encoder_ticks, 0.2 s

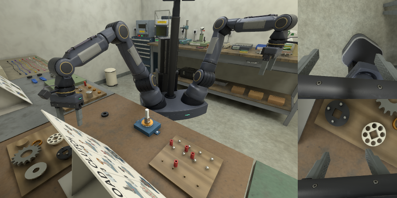R joints 22 13 -23 81 -4 62 -28, 391 -559 100, 19 -7 -98, -29 -96 1, 70. L joints 2 -14 -15 92 -23 94 8, 272 419 221, 0 0 -100, 48 -88 0, 110. Torso joints 421. Base. Camera 893 -303 464, -86 13 -49, 15 99 -1
2302,2195,1782,2974,1999,2757,1729,70,2072,1889,1874,3100,1787,3119,2144,110,421,0,0,2048

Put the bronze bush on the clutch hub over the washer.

2389,2282,1782,2845,2067,2808,1619,70,2072,1889,1875,3100,1787,3120,2144,110,421,0,0,2048
